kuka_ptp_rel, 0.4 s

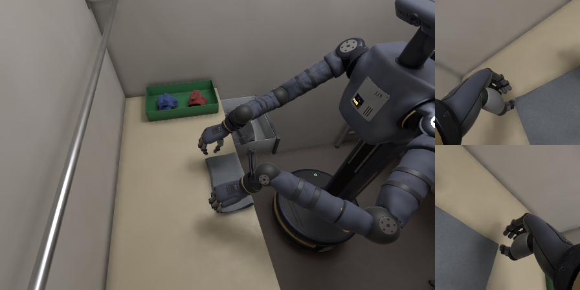R joints 52 5 -42 75 8 -80 37, 693 -54 892, 11 -7 -99, 99 0 11, 23, tips 15 28 124, 21 66 126, 4 66 125, -13 67 122, -27 69 110. L joints 64 35 -65 83 41 -61 49, 692 173 892, 10 -11 -99, -99 0 -10, 23, tips 15 -28 124, 21 -66 125, 4 -66 125, -12 -66 121, -28 -68 109. Torso joints 665. Base. Camera 784 537 1636, -13 -63 -76, -98 19 0

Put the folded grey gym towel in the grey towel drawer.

R: PTP_REL {A1 -1.82, A2 1.13, A3 -0.09, A4 4.77, A5 -1.25, A6 -0.88, A7 1.38}
R: GRIP(23.1)
L: PTP_REL {A1 -0.76, A2 1.17, A3 0.16, A4 4.02, A5 -2.37, A6 -1.00, A7 2.63}
